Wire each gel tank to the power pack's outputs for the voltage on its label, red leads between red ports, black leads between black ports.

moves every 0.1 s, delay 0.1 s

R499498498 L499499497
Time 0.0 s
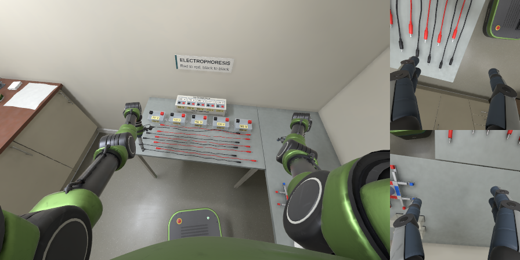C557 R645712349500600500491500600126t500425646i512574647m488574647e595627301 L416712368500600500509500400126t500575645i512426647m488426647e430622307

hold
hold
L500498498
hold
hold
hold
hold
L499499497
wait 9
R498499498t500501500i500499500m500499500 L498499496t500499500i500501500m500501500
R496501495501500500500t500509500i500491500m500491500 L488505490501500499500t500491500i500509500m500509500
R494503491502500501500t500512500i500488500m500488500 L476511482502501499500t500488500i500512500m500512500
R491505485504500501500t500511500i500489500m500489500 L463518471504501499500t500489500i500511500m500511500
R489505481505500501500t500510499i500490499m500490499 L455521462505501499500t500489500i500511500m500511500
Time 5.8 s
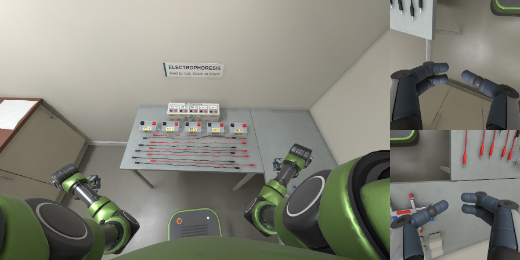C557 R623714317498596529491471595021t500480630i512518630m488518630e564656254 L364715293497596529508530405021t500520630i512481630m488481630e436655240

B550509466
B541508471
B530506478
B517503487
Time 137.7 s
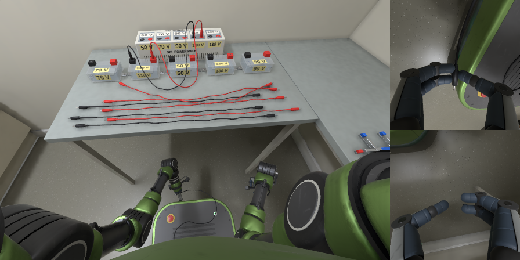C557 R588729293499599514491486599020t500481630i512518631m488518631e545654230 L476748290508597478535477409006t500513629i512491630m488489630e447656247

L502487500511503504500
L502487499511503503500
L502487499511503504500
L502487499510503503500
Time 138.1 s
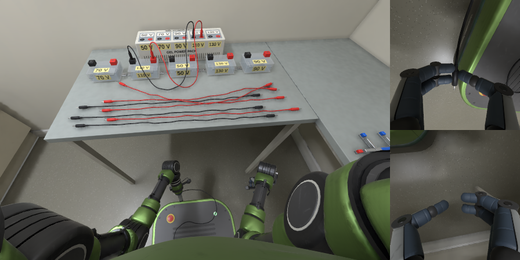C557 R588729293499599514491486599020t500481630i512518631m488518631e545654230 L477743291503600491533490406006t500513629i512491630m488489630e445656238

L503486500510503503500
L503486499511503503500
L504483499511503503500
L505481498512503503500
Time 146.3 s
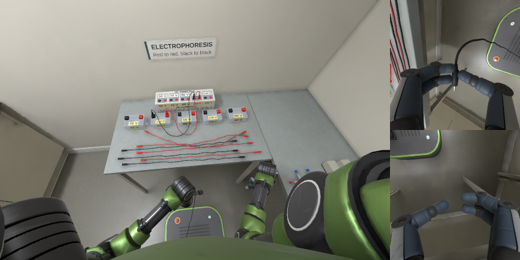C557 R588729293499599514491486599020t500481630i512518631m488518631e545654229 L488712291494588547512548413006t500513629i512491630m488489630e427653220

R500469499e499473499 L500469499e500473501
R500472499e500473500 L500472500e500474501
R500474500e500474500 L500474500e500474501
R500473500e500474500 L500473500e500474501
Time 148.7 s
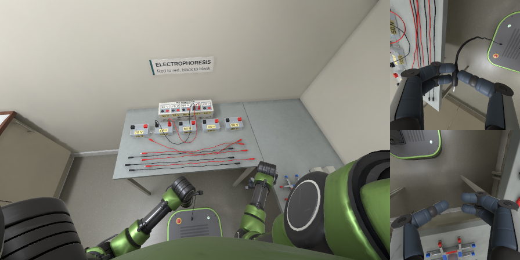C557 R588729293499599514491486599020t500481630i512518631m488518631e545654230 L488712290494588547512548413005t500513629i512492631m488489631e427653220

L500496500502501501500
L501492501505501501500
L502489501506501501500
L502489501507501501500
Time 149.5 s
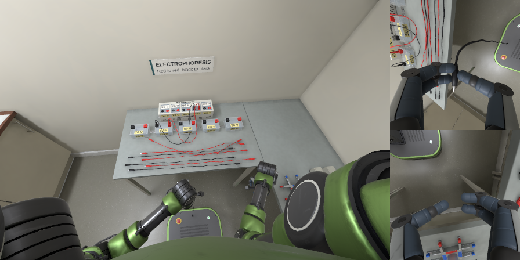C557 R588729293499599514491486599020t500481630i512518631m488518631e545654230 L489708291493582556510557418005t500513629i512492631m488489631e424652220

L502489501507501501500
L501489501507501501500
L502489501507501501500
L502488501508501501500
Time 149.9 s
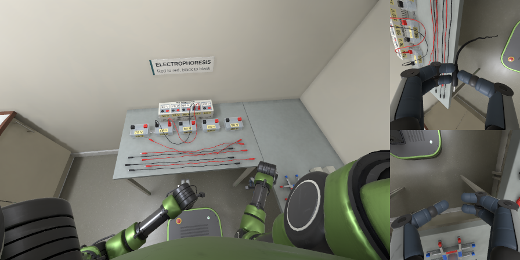C557 R588729293499599514491486599020t500481630i512518631m488518631e545654230 L489704292493578563508563423005t500513629i512491630m488489630e422652221

L503488502507501501500
L503487503508501501500
L507483506509501501500
L511477509512501501500
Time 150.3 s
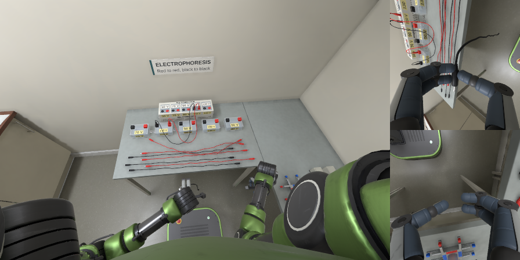C557 R588729293499599514491486599020t500481630i512518631m488518631e545654230 L490700293493572569507570428005t500513629i512491630m488489630e420652222

L517468515515501501500
L522462520518500501500
L525457523520500502500
L526456524521500502500
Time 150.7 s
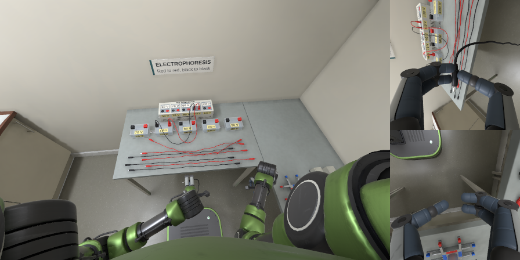C557 R588729293499599514491486599020t500481630i512518631m488518631e545654230 L495690298493560580505580440005t500513629i512492630m488489630e422653226

L526455524521500502500t500498500
L526456524520500502500
L526456524520500502500
L526456524520500502500
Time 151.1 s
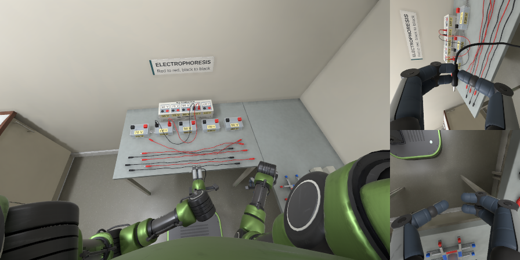C557 R588729293499599514491486599020t500481630i512518631m488518631e545654230 L504675307491539592503592461006t500513629i512492630m488489630e430655231

L526455524521500501500
L525454523520501501500
L523453522519501501500
L520450520518500502500
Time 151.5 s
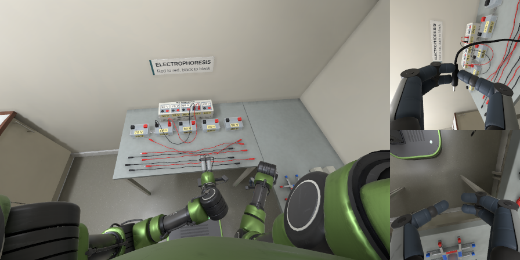C557 R588729293499599514491486599020t500481630i512518631m488518631e545654230 L513659315491516598501599484006t500513630i512492630m488489630e440656235

L518446518517500502500
L515443516516500501500
L513441515514500501500i500503498m500503498
L512440514513500501500t500496498m500504498
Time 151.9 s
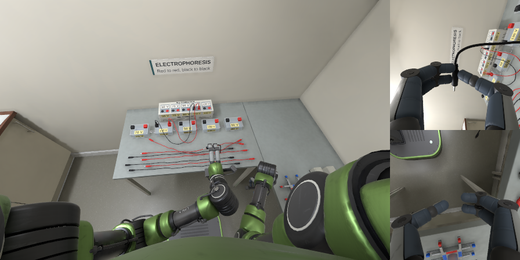C557 R588729293499599514491486599020t500481630i512518631m488518631e545654229 L520641322491496600499600503006t500513630i512492630m488489630e449656239

L511439513513500501500i500504498
L511439512513500501500
L510438512513500501500
L509438512512500501500
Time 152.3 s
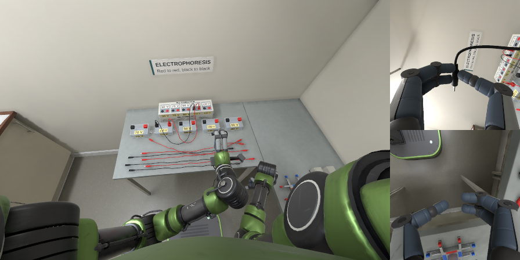C557 R587729293499599514491486599020t500481630i512518631m488518631e544654229 L524620327491481598498598518005t500513629i512492630m488489630e458655242

L508439511510500501500
L507441510509500501500
L505444508507500500500
L504446507506500500500
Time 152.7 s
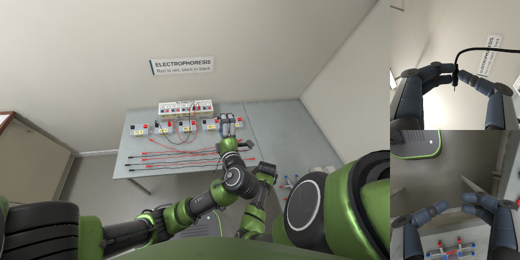C557 R587729293499599514491486599020t500481630i512518631m488518631e544654229 L527600331492470595497595530005t500513629i512492630m488489630e469652247

L503447506505500500500
L502447506504500500500
L502448506503500500500
L502448506503500500500
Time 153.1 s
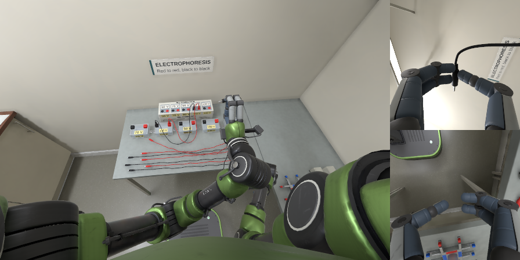C557 R587729293499599514491486599020t500481630i512518631m488518631e544654229 L529581334492464593496593536005t500513629i512492630m488489630e480648252

L503448506504500500500
L502448506
L502453510503500500500
L501460515
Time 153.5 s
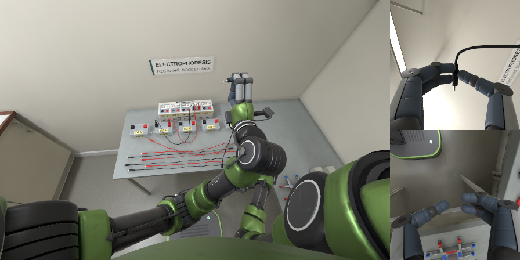C557 R587729293499599514491486599020t500481630i512518631m488518631e544654229 L530564337492461592496592539005t500513629i512492630m488489630e491641258

L501473521500500500500
L500485524499501500500
L500494527498501500500
L499498527497500500500
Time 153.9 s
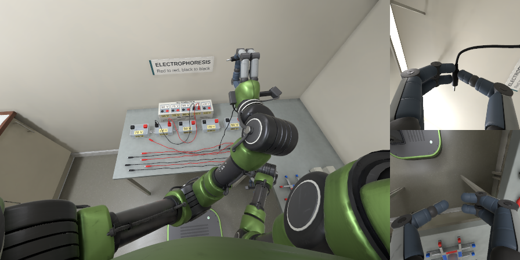C557 R587729293499599514491486599020t500481630i512518631m488518631e544654229 L531553343492460591496592540005t500513629i512492630m488489630e498634265

L499498527497500500500
L499499527497500500500
L500499527497500500500
L500499527497500499500
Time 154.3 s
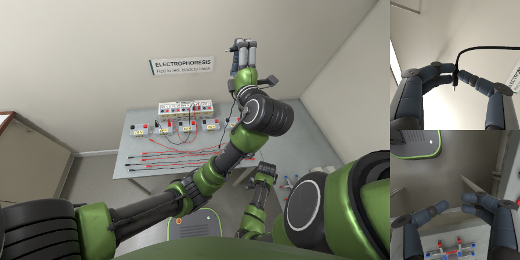C557 R587729293499599514491486599020t500481630i512518631m488518631e544654229 L531553353492463593496593537005t500513629i512492630m488489630e499631271

L500499527497500499500
L499499527497500499500
L499499527497501500500
L500499527497501500500
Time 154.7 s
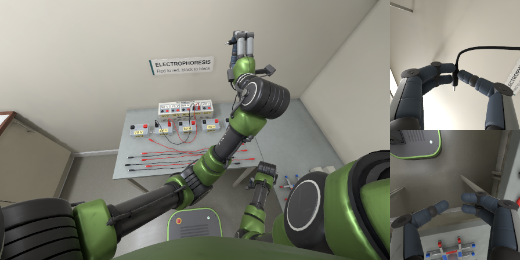C557 R587729293499599514491486599020t500481630i512518631m488518631e544654229 L531553363491467594497594533005t500513629i512492630m488489630e499627277

L500498528497500500500
L500499527497500500500
L499498526497500500500
L499499523
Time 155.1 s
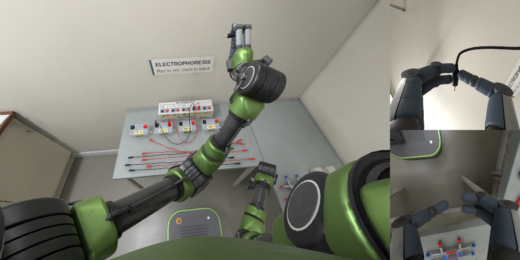C557 R587729293499599514491486599020t500481630i512518631m488518631e544654229 L532553373491470595497595530005t500513629i512492630m488489630e499623283

L499498515
L499499507
hold
hold
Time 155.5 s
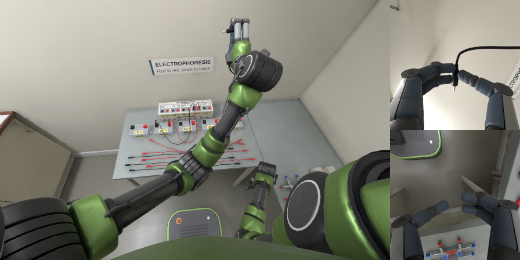C557 R587729293499599514491486599020t500481630i512518631m488518631e544654229 L532553379492472596497596528005t500513629i512492630m488489630e499621286

L499499498499500499500
hold
hold
L498500499500500500500
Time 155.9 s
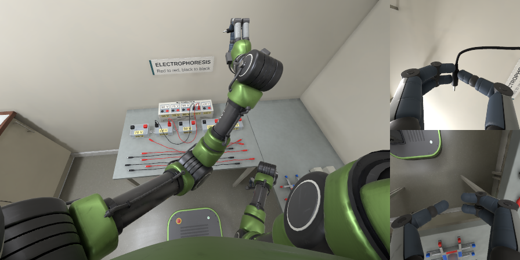C557 R587729293499599514491486599020t500481630i512518631m488518631e544654229 L532553380491472596497596527005t500513629i512492630m488489630e499620287

L498499498
L498499498
hold
hold
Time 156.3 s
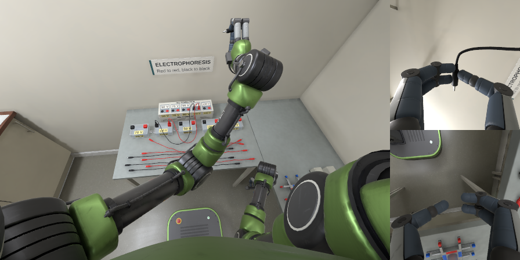C557 R587729293499599514491486599020t500481630i512518631m488518631e544654229 L532553380492473596497596527005t500513629i512492630m488489630e499620286

L498498497
L498498496
hold
hold
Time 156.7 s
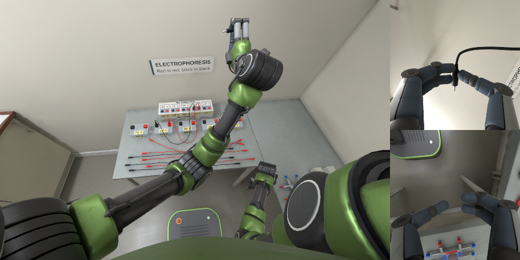C557 R587729293499599514491486599020t500481630i512518631m488518631e544654229 L532552379492473596497596527005t500513629i512492630m488489630e499620286

hold
hold
hold
hold
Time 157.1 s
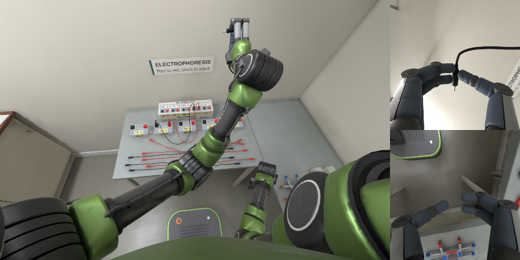C557 R587729293499599514491486599020t500481630i512518631m488518631e544654229 L532552379492473596497596527005t500513629i512492630m488489630e499620286

hold
hold
hold
hold
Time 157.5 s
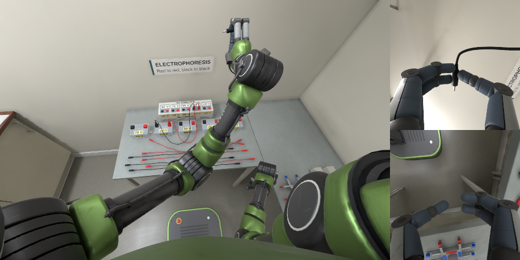C557 R587729293499599514491486599020t500481630i512518631m488518631e544654229 L532552379492473596497596527005t500513629i512492630m488489630e499620286

hold
hold
hold
hold
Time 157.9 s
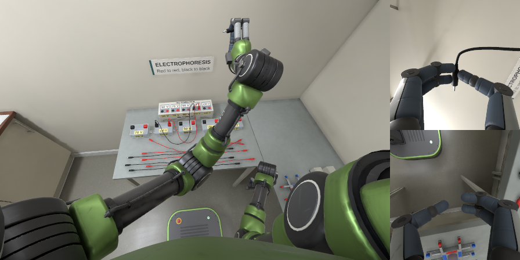C557 R587729293499599514491486599020t500481630i512518631m488518631e544654229 L532552379492473596497596527005t500513629i512492630m488489630e499620286

hold
hold
hold
hold
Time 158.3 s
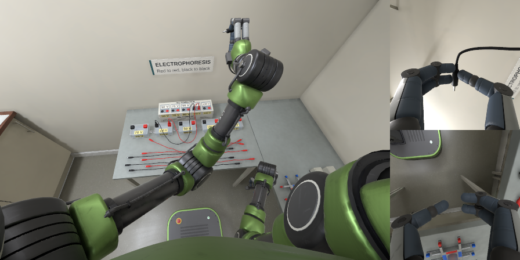C557 R587729293499599514491486599020t500481630i512518631m488518631e544654229 L532552379492473596497596527005t500513629i512492630m488489630e499620286

hold
hold
hold
hold
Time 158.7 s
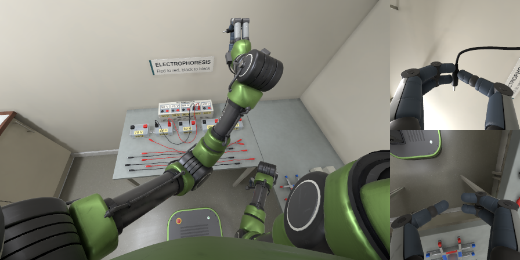C557 R587729293499599514491486599020t500481630i512518631m488518631e544654229 L532552379492473596497596527005t500513629i512492630m488489630e499620286

Li500504497m500503499
hold
hold
hold
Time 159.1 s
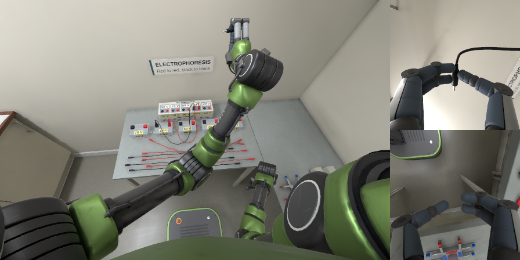C557 R587729293499599514491486599020t500481630i512518631m488518631e544654229 L532552379492473596497596527005t500513629i512492630m488489630e499620286

hold
hold
hold
hold
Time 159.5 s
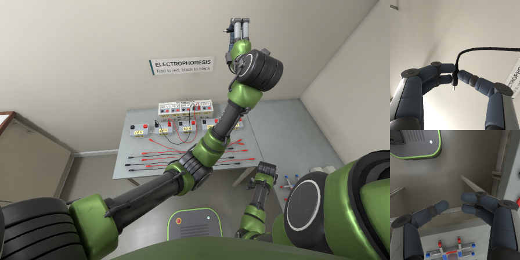C557 R587729293499599514491486599020t500481630i512518631m488518631e544654229 L532552379492473596497596527005t500513629i512492630m488489631e499620286

hold
hold
hold
hold
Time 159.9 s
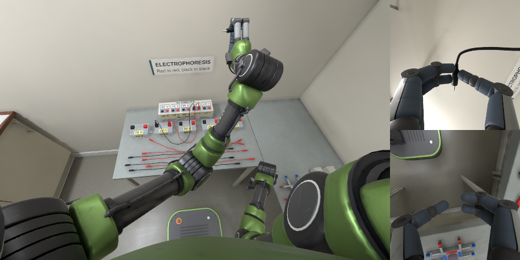C557 R587729293499599514491486599020t500481630i512518631m488518631e544654229 L532552379492473596497596527005t500513629i512492630m488489631e499620286

hold
hold
hold
hold
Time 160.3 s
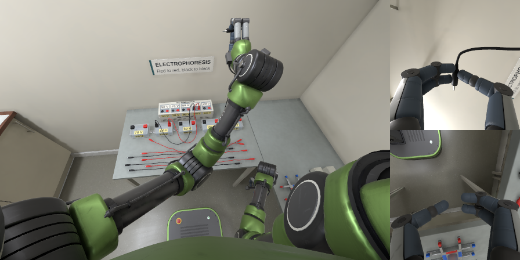C557 R587729293499599514491486599020t500481630i512518631m488518631e544654229 L532552379492473596497596527005t500513629i512492630m488489631e499620286

hold
hold
hold
hold
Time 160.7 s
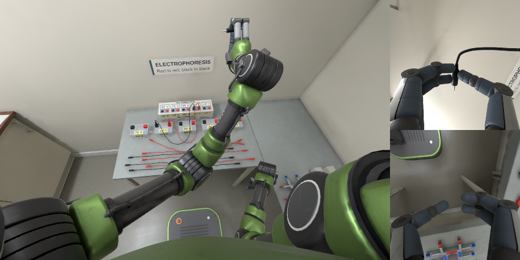C557 R587729293499599514491486599020t500481630i512518631m488518631e544654229 L532552379492473596497596527005t500513629i512492630m488489631e499620286

hold
hold
hold
hold
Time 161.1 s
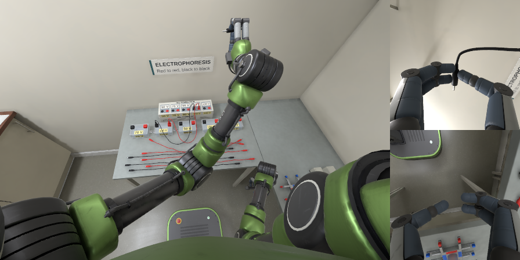C557 R587729293499599514491486599020t500481630i512518631m488518631e544654229 L532552379492473596497596527005t500513629i512492630m488489631e499620286

hold
hold
hold
hold
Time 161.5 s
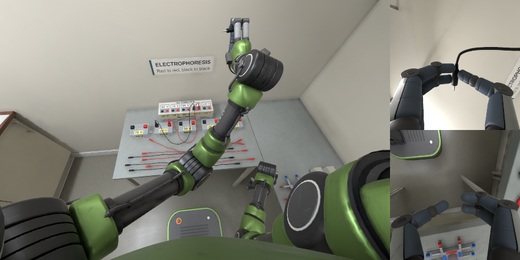C557 R587729293499599514491486599020t500481630i512518631m488518631e544654229 L532552379492473596497596527005t500513629i512492630m488489631e499620286

hold
Lm500504498
hold
hold
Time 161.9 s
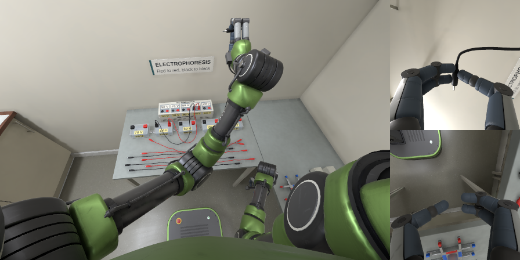C557 R587729293499599514491486599020t500481630i512518631m488518631e544654229 L532552379492473596497596527005t500513629i512492630m488489631e499620286

hold
hold
hold
hold
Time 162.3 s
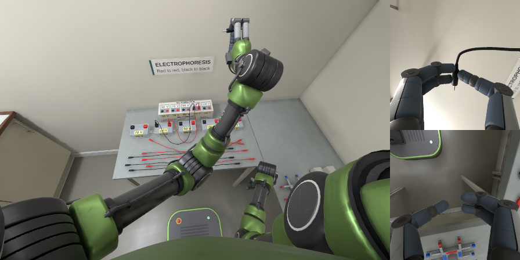C557 R587729293499599514491486599020t500481630i512518631m488518631e544654229 L532552379492473596497596527005t500513629i512492630m488489631e499620286

hold
hold
hold
hold
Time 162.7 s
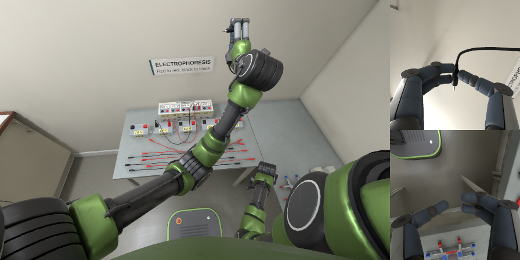C557 R587729293499599514491486599020t500481630i512518631m488518631e544654229 L532552379492473596497596527005t500513629i512492630m488489631e499620286

hold
hold
hold
hold
